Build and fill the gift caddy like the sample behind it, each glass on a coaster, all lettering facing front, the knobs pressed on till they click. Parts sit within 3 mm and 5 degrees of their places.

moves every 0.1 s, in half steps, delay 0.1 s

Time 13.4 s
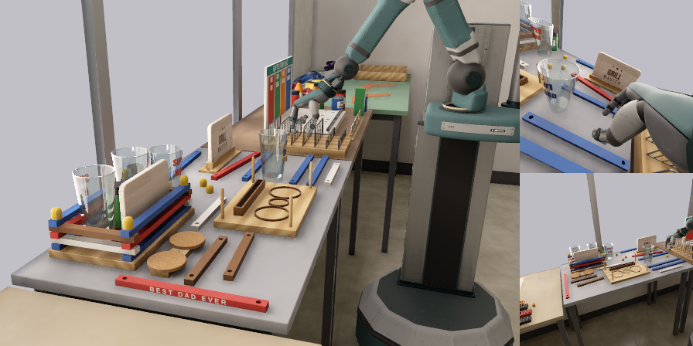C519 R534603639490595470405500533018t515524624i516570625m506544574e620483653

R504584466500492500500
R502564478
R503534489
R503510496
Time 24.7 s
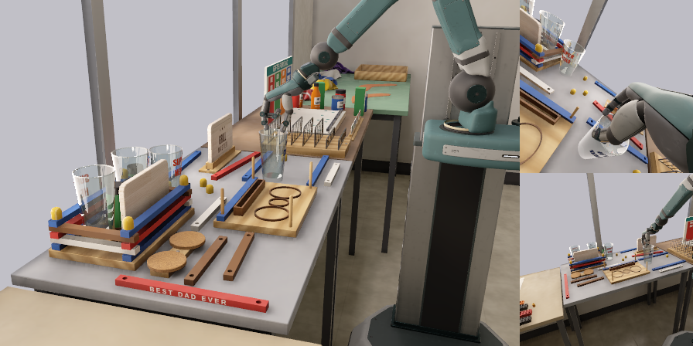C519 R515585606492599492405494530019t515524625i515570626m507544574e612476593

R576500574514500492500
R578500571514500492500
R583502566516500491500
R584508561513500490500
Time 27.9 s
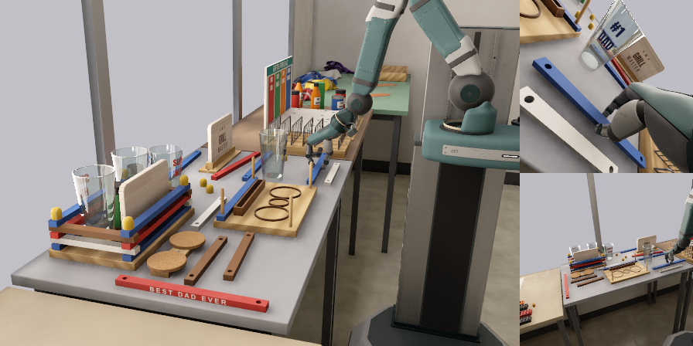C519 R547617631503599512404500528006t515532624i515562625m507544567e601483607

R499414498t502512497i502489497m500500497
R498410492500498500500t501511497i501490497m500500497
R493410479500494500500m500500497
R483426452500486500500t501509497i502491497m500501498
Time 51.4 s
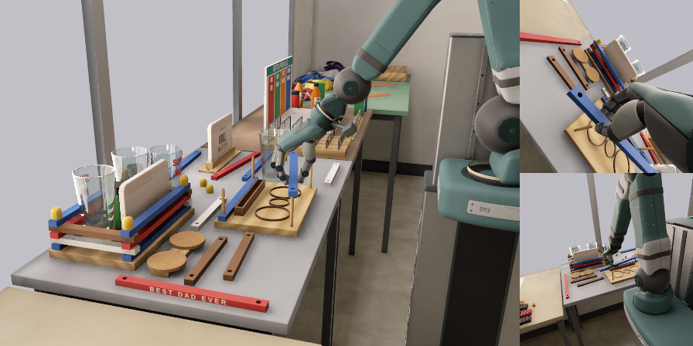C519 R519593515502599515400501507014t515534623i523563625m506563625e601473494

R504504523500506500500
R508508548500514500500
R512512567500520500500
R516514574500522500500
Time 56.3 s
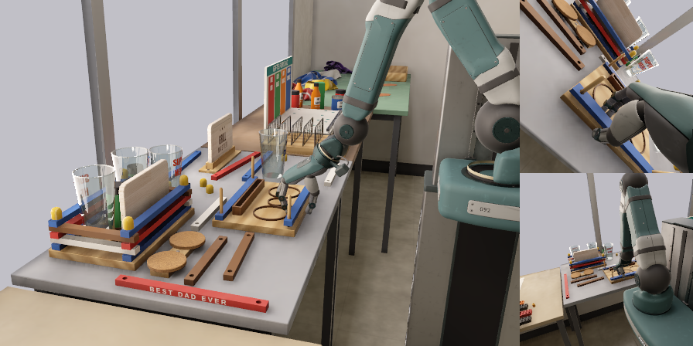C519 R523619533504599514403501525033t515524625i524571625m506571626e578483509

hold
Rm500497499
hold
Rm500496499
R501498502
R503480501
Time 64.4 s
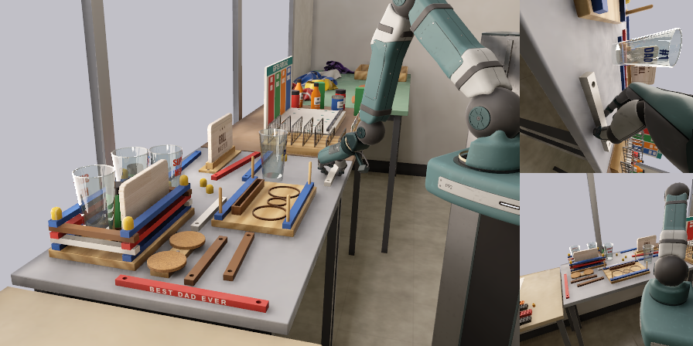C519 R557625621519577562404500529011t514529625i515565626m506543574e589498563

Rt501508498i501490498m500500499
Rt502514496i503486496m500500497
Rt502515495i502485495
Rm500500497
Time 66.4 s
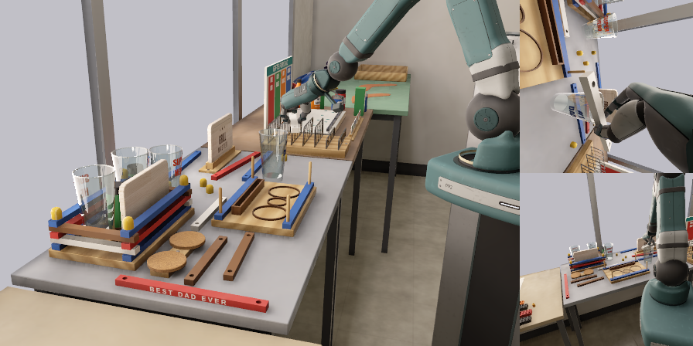C519 R517581600498577564400500497007t515531624i515562625m507544566e598477531

R412502425500476500500i502490497m500501497
R417502421500476500500t501509497i501491497
R422502418500478500500
R423502415498478501500t501511497i501489497m500500499
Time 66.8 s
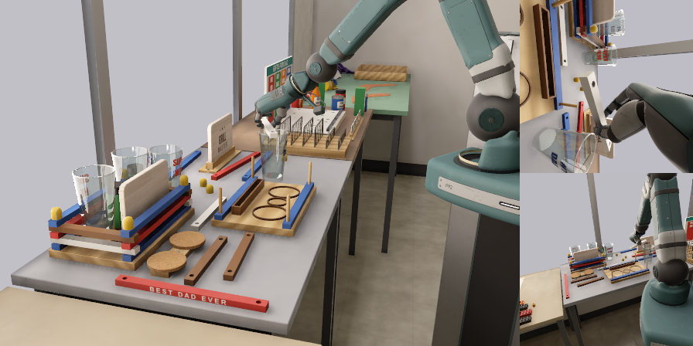C519 R501581586489577563402501482007t515531624i515561625m507545564e591479528

R425504411498478501500t501512497i502488496
R431512410500478500500t501513497
R439524411500480500500t501512497
R448538415498482501500t501511497i502489497
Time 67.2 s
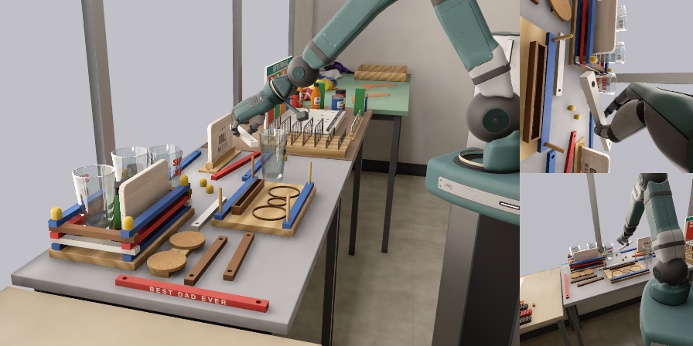C519 R485585566479577560406501465007t515531624i516561625m507545563e584481525

R463548438499488503500t501510497i502490497
R480550465500492500500t501509498i501492498
R492532482500496500500t501506498i501494498
R498512492t500503499i500497499m500500501
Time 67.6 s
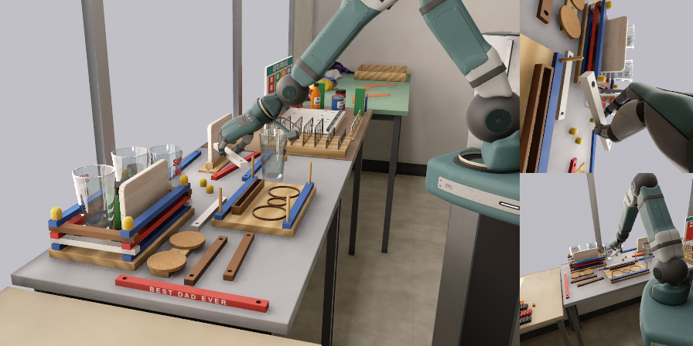C519 R481593559475577559408500461007t515531624i516562625m507545563e577485524

R501502497m500500503
Rm500499504
Rt500505499i500495499
Ri501494499m500500501 B500500507
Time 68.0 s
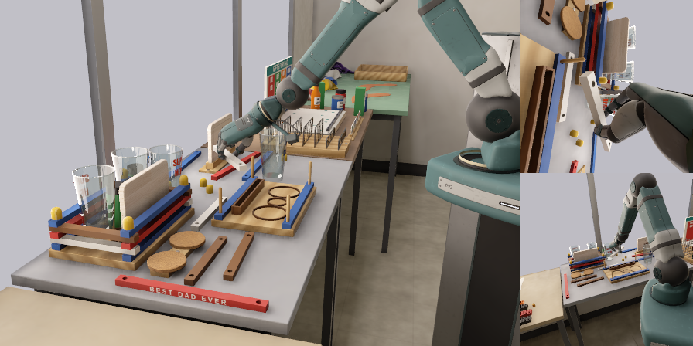C519 R481593559475577559408500461007t515531624i515562625m507544567e576486524

Rt501506499i501494498 B500500520
B500500536
R501500497t501505499 B500500549
Rt500505499i500496499 B500500559
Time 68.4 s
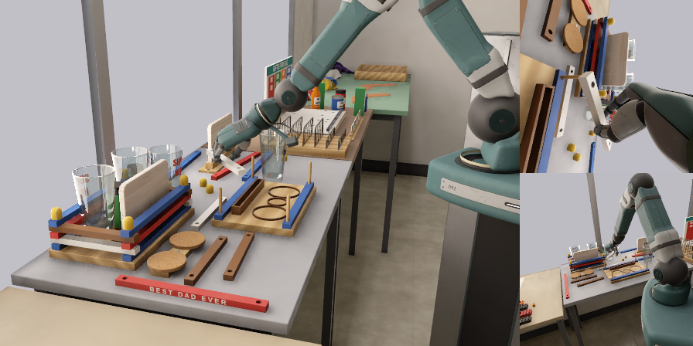C519 R478593544469577556412500452008t515531624i516561625m507544566e576486519

R499498498t500506499i500495499 B500500566
Ri500494499 B500500571
Ri501494498m500500499 B500500573
R502500499t501505499i501494499 B500500571
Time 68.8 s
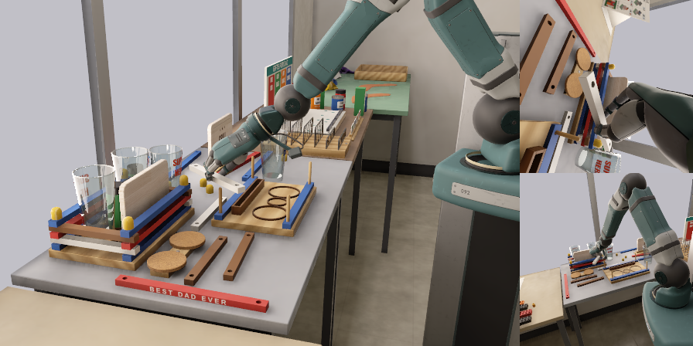C519 R476593506457577547426500433007t515531625i515562625m507544566e578485507

Rt501504499i501496499m500500501 B500500566
Rt500504499 B500500558
R500500500 B500500547
Rm500500501 B500500535
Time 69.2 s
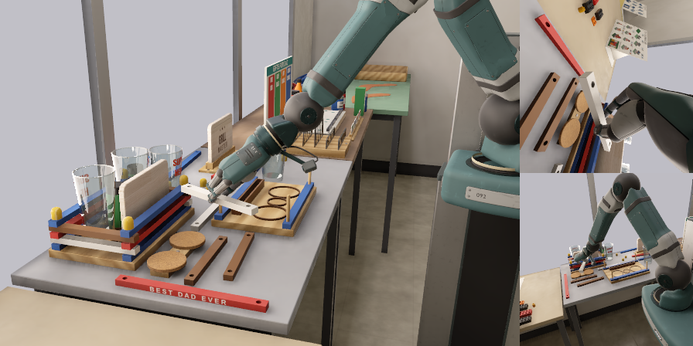C519 R480593482450577540437500422008t515531625i516562626m507544567e581485497

R498500501t500503499m500500501 B500500521
Rt500502499i500497499m500500502 B499500508
R499500503 B495500503
R501500502t500504499 B487500505
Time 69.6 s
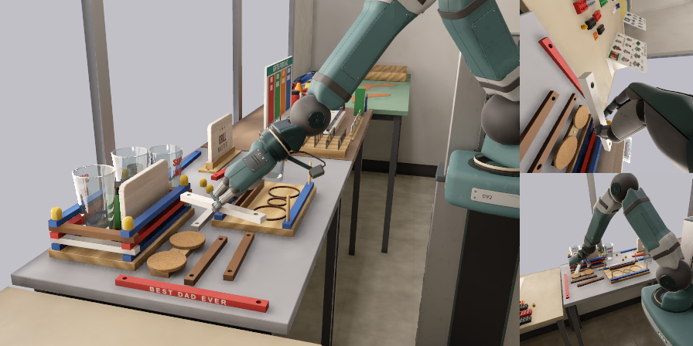C519 R482593477449577538440500420008t515530624i516562625m507544569e582486495

Rt500505499i500496499 B477500509
Rt501506499i501495499m500500499 B468500513
B461499517
Rm500500498 B454499521
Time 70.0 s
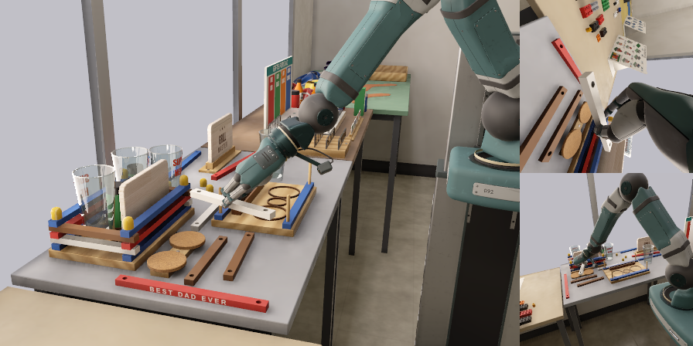C519 R490593484447577536444500417007t515531624i516562626m507544568e588485505

Rt500504499 B448499522
Ri500496499 B442499524
B437499527
R502500499m500500501 B434498528
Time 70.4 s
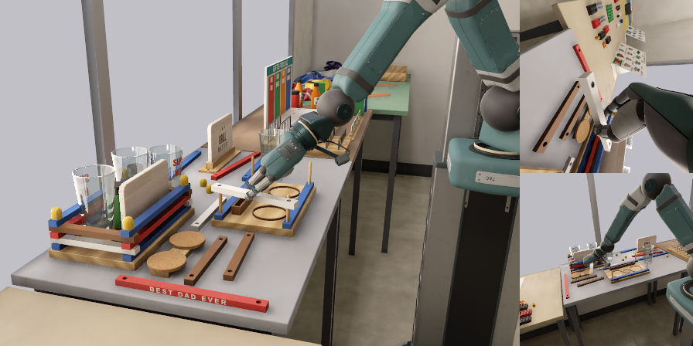C519 R502593498445577532451500413008t515531624i516562626m507544567e597485525

B432498530
B431498529
B430498529
B431498529
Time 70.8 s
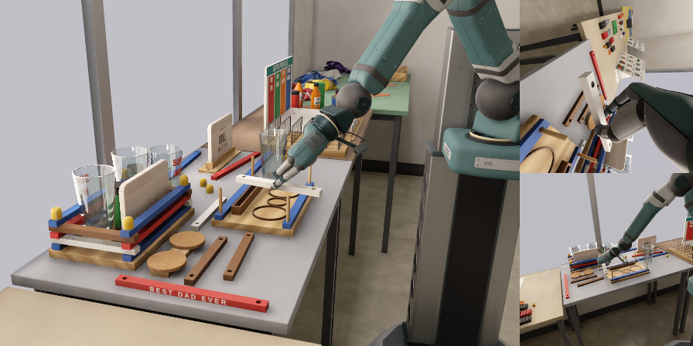C519 R513593512442577527458500409008t515531624i515562626m507544568e607486551

B433498528
B437498527
R499500498 B441498525
B446499523
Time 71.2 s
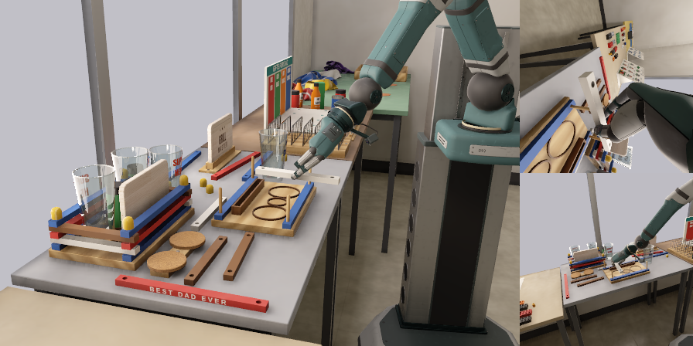C519 R525593530440577521467500406008t515531624i515562626m507544568e615486575

B452499519
B458499518
R500500500 B466499515
B474499511
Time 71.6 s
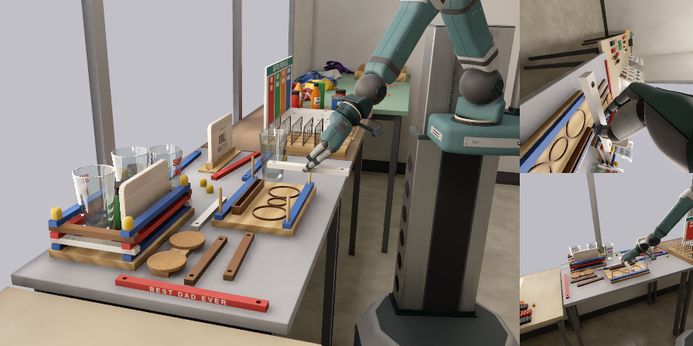C519 R531593540439577518471500404008t515531624i515562626m507544568e618485591

B483500506
B492500502
hold
hold
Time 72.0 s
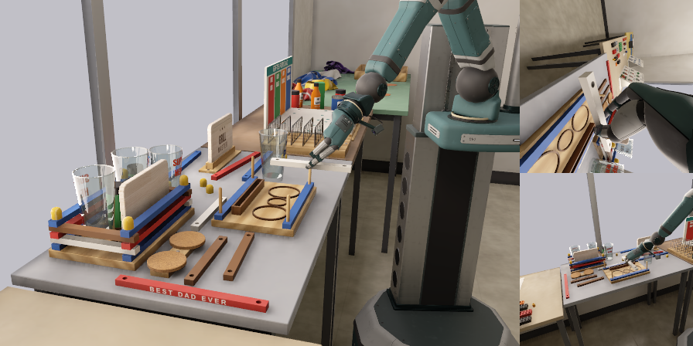C519 R531593543439577518472500404008t515531624i515562626m507544568e619485595

hold
hold
R480502488 B500500500
R458504473
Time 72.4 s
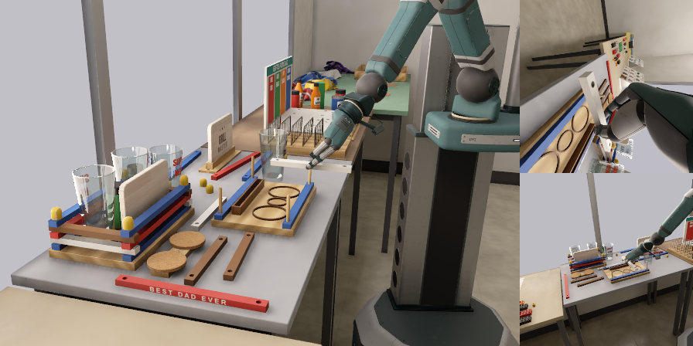C519 R530593542439577518472500404008t515531624i515562626m507544568e618486594

R438506463
R428506458
R425506455499500503500
R422506454
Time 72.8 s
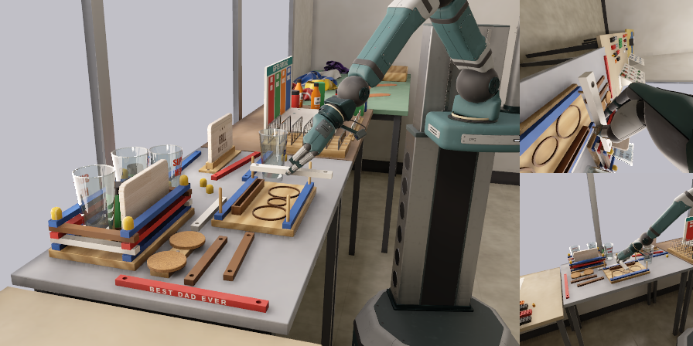C519 R513595532438577518472500404008t515531624i515562626m507544568e609495589

R423506456
R428508458
R445516467499500503500
R464522477i501495498
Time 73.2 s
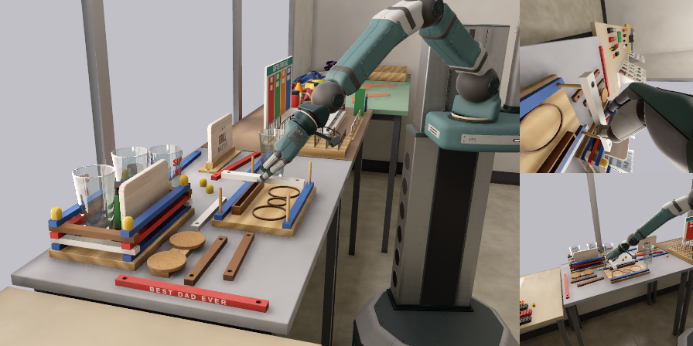C519 R500597525438576519471500404008t515531624i515562626m507544568e600507584

R484514488
R495504496
R502498499498500501500i500496499
Rt501506499i500494499m499500499
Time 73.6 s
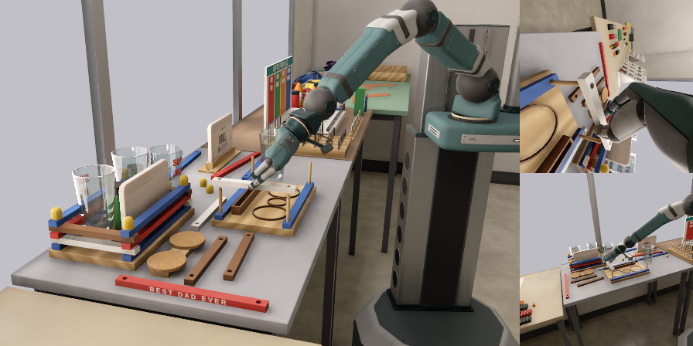C519 R497599523438576518471500404008t515530624i516562625m507544568e598510583

Rt501507499m500500498
R500500500497502499500
R497502499496504497500t501505498
R497504499495506496500t501504499i501496499
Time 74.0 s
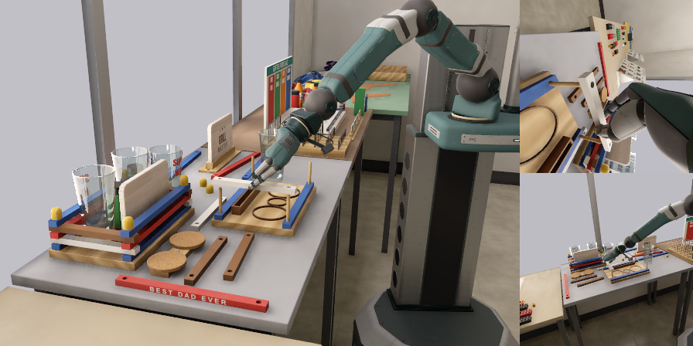C519 R497599523439577518470498405008t515531624i515561625m507544566e598510583

R500502500495506496500m500500501
R500502500t500504499
R500504500
R500508500
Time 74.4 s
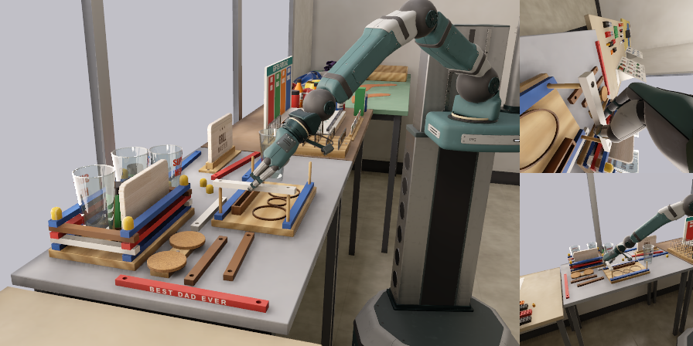C519 R497600523441578518468497405008t515530624i516562626m507544567e598511583

R500512500
R500514500
R500512500
R500506500
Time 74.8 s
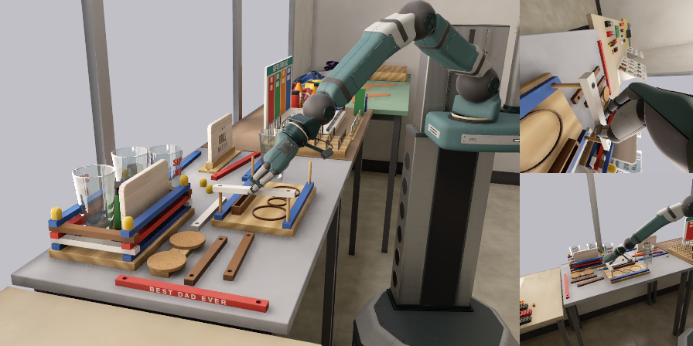C519 R497603523440578518468497405008t515530624i516562626m507544567e597512582

hold
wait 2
R501502502
R501506502
R501508502
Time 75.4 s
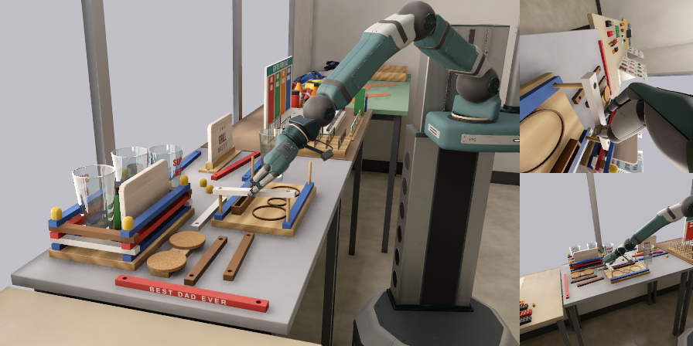C519 R497604524440578518468497405008t515530624i516562626m507544567e597512582

R500506500
hold
hold
hold
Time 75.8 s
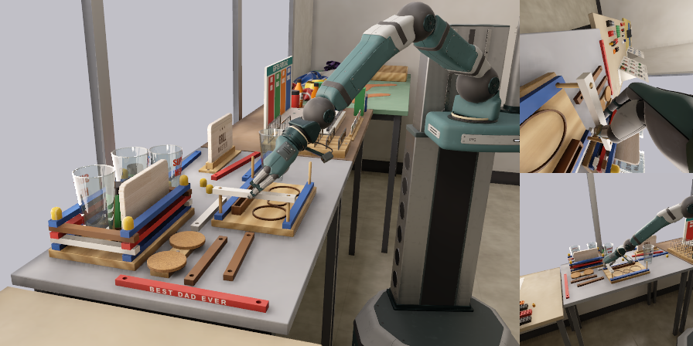C519 R497605524440578518468497405008t515530624i516562626m507544567e597513582

R500526500
R500554500
R500558500
R501546502t501503499i500497499m500500501
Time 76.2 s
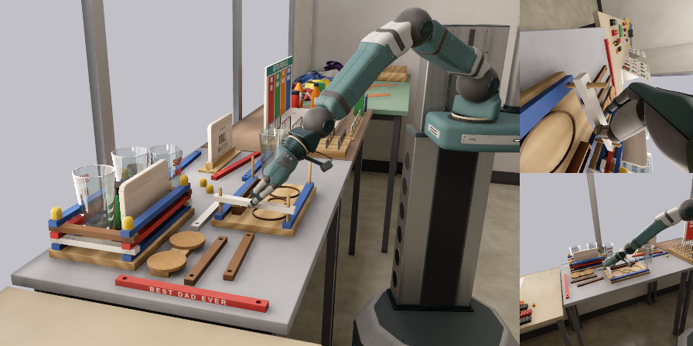C519 R497613523441578518468497405008t514530624i516562626m507544567e594518581

R501526502t500501500i500499500
R500510500t500499500i500501500m500500499
Rt500497500i500503500m500500499
Rt500495500i500505500
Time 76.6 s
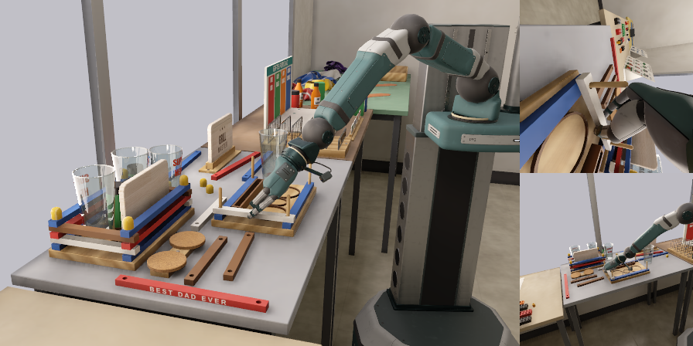C519 R497617524440578518468497405010t514529625i516563626m507544567e593520580

Rt501493500i500508500m500499503
Rt501496500i500505500m500498504
Rm499500506
Ri499500500
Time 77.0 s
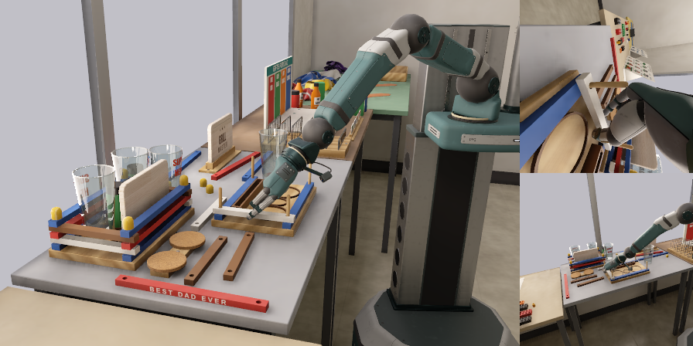C519 R497617524440578518468497405018t515523624i516570626m506543572e594520580

Rm499501503
R500494500t500502500i500498500m500500502
R500466500t500507499i500494499m500500501
R498438501496504497500t500501500i500498500m500500501
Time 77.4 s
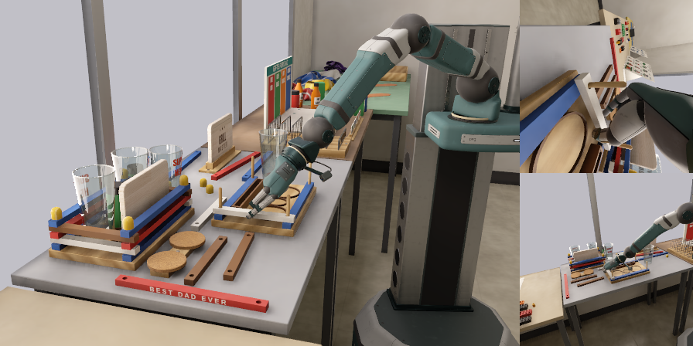C519 R497612524441578518467496406013t515527624i515567625m506543574e594518580

R491428505489512492500t500505499i500494499m500500499
R483436510484518488500t500499500i500501500m500500501
R477454513482522485500
R477470515479526482500
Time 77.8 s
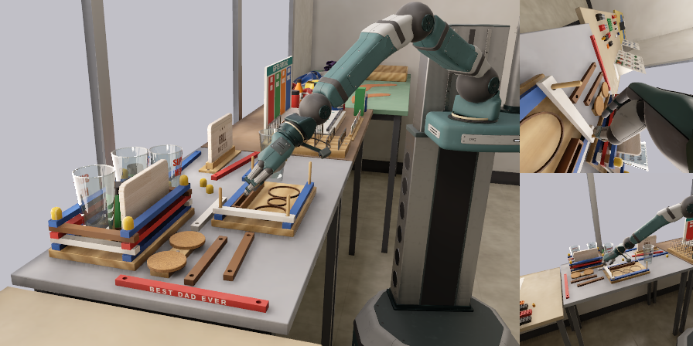C519 R494600526451586516453489412013t515527624i515567625m506543574e596512584

R477484515479528482500
R477490515480526484500
R477496515480526484500
R477498515478528485500
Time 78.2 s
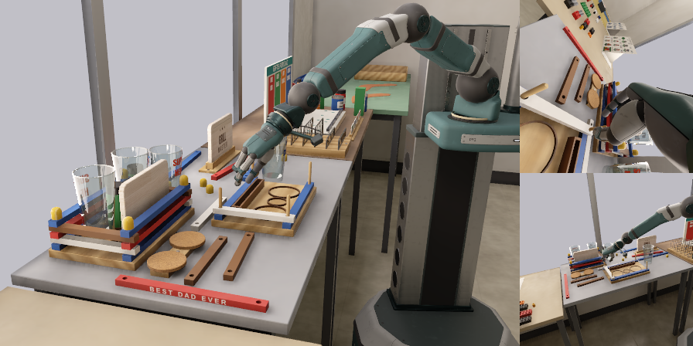C519 R490599528464593511437484424014t515527624i515567625m506543575e594514585

R478498517478528485500
R478498517480528484500
R478500517480526484500
R478500517479528487500
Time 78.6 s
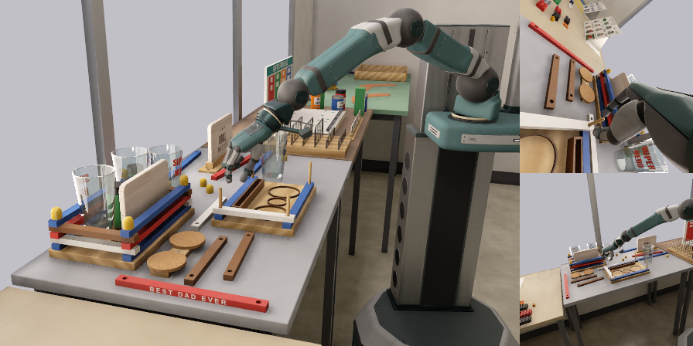C519 R485599532478598500419481445014t515527624i515567625m506543575e591517587

R478498519479528487500
R478498519479528487500
R478500519479528487500
R478500519479528487500
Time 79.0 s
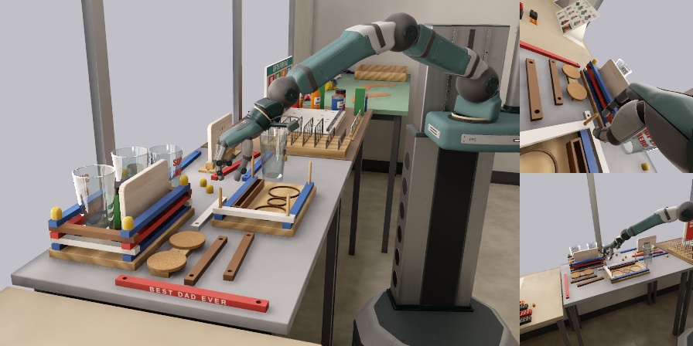C519 R481599535486598489408483464014t515527624i515567625m506543575e588520589

R478500519479528487500
R479500521479528487500
R479500521479528487500
R481502520479528487500
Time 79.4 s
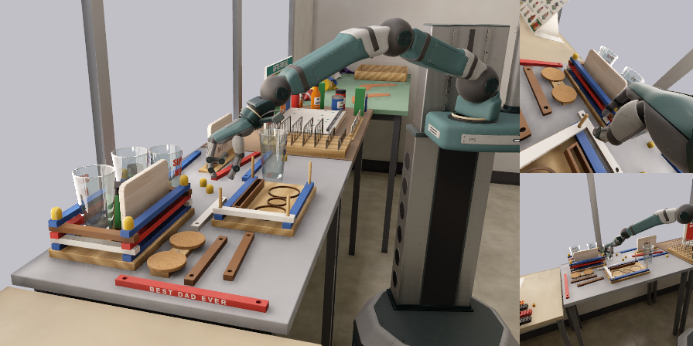C519 R476599539493596474401490490014t515527624i515567625m506543575e586523591

R481504520479528487500
R479508521480530488500
R479518521480530488500
R481528520478530489500
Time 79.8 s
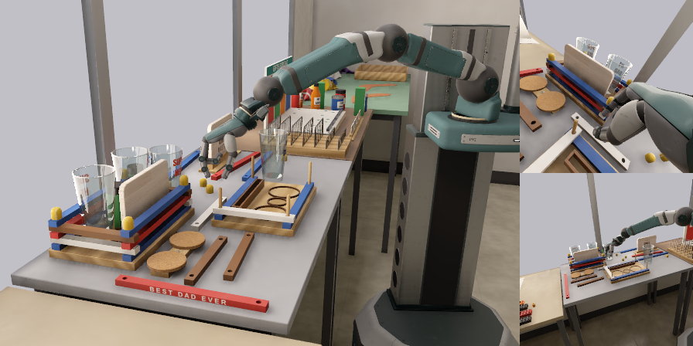C519 R473600542494592462401498510014t515527624i515567625m506543575e583528593

R484550520481528490500
R485564518483524491500
R489568513490516494500
R495556507495508498500
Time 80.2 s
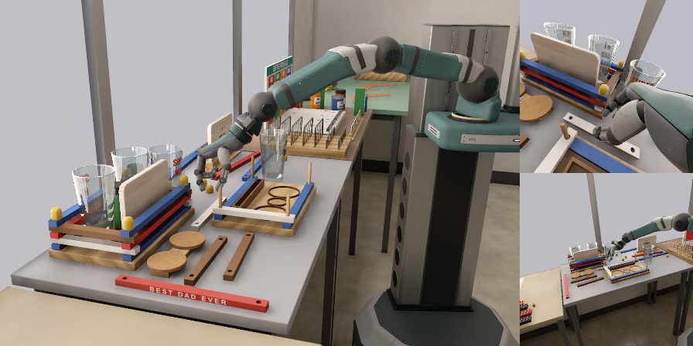C519 R470615545493587451404508528014t515527624i515567625m506543575e580536594

R499532503
R500510500500500500500
hold
hold
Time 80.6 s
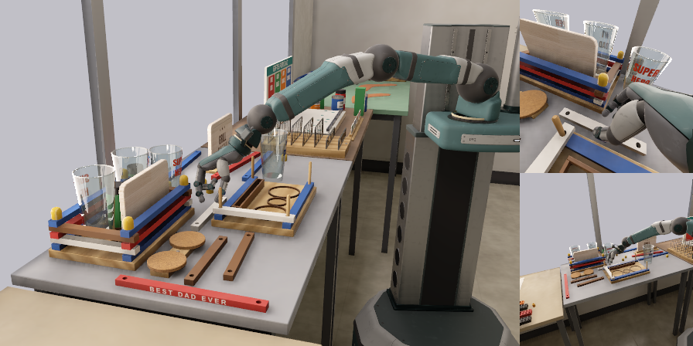C519 R469617545493587451404508528014t515527624i515567625m506543575e580539594

R498516501
R495532503
R497536502
R498530501t500504500i500496500
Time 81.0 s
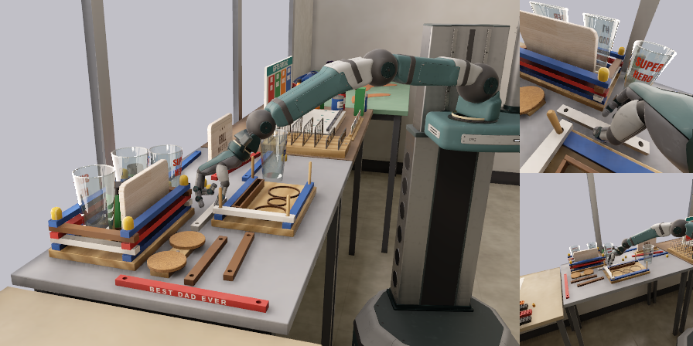C519 R469622546493587451404508528014t515527624i515567625m506543575e579544594

R500520500
Ri500496500
Rt500499500i500499500
Rt500503499i500496499m500500499
Rt501507499i501493498m500500497
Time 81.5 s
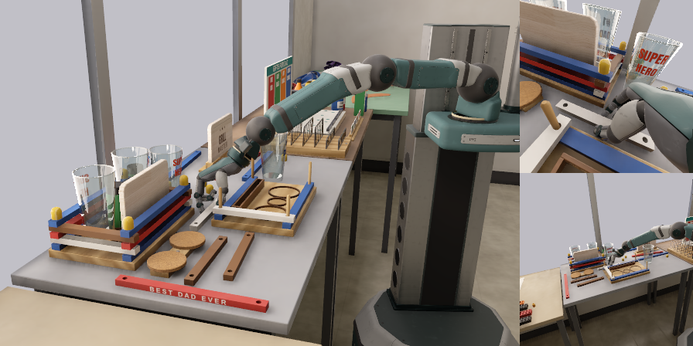C519 R469625546492587451404508528008t515530624i516563625m506543574e579546594

Rt500506499
Rm500500497
Rm500500497
R500496500m500500497
R500470500i500495499m500500497
R501438502
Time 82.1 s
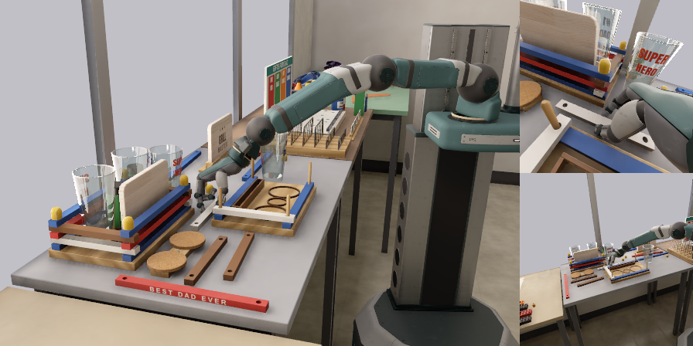C519 R469623546493587451404508528007t515531624i516562625m506544569e579544594

R498412505t501505499m500500497
R496398509500502500500
R494394515
R493396524500502500500t500506499i501494499m500501498
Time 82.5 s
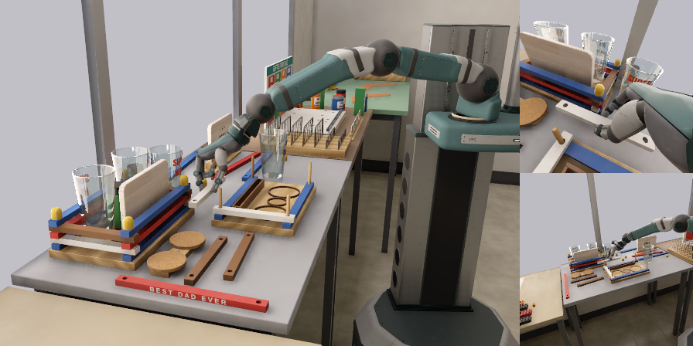C519 R468602548492587451405507529007t515531624i515562625m506544566e581531595

R488400536501504502500
R484408545501506502500
R482418558501508502500
R479428573501510502500t501504499i501496499
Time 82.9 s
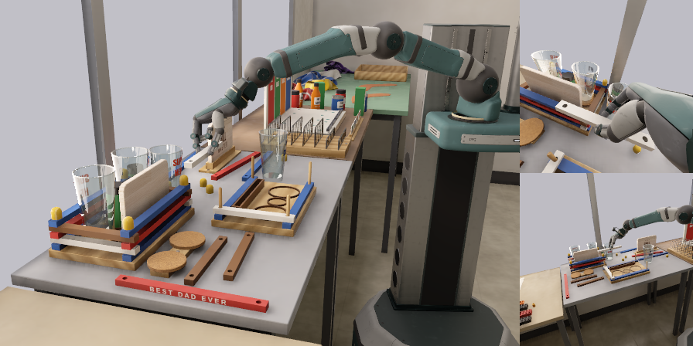C519 R465582558489587452406506533008t515531624i516562626m506545565e583522600

R477444586501510502500t500503499m500500502
R477460595501512502500i500496499m500499502
R479478601502512503500m500499502
R481490605502512503500m500500502
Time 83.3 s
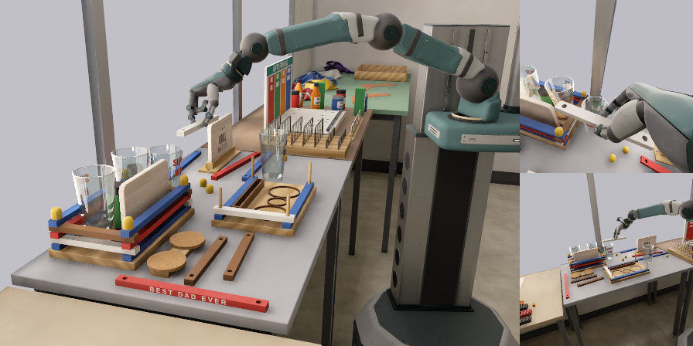C519 R460573575484587453409505540008t515530624i516562626m507544566e583519608

R483496606502514503500
R486500606502514503500
R491500606502514503500
R493500602501512502500
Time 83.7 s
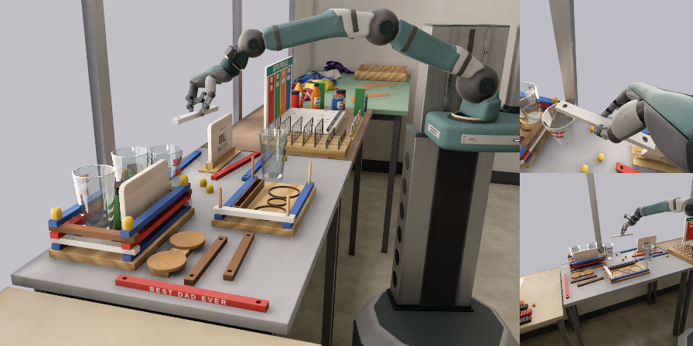C519 R457572598477587456413502549008t515530624i515562626m507544568e583516617

R497500584501510502500
R498500563501508502500
R501500534
R501500513
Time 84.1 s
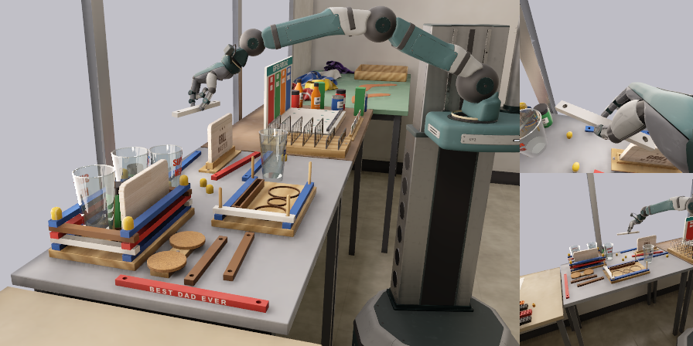C519 R456572614473587459417500555008t515530624i515562626m507544568e584515622

hold
hold
hold
B503500499
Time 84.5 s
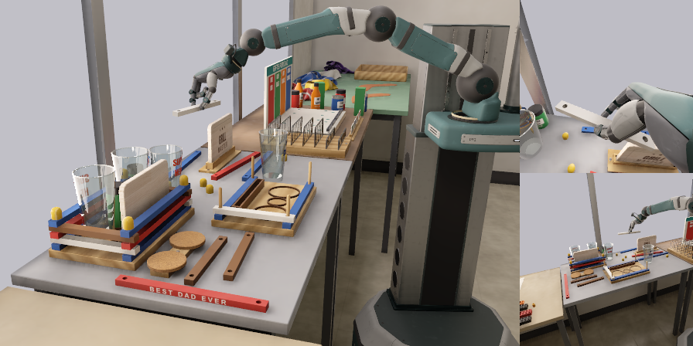C519 R456572615473587459417500556008t515530624i515562626m507544568e584515622

B509500499
B515500498
B521500498
B527500497
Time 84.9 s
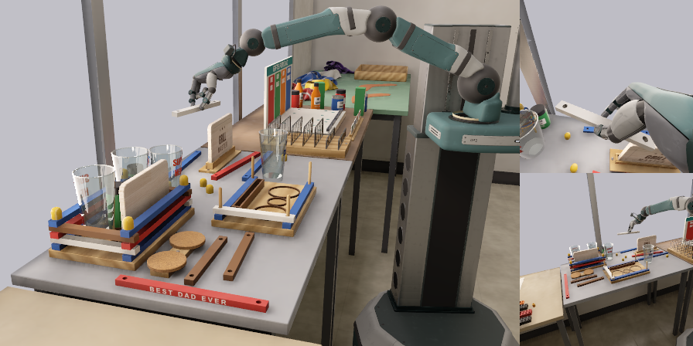C519 R456572610473587459417500556008t515530624i515562626m507544568e583515617

B533500496
B538500495
B543500495
B548500494
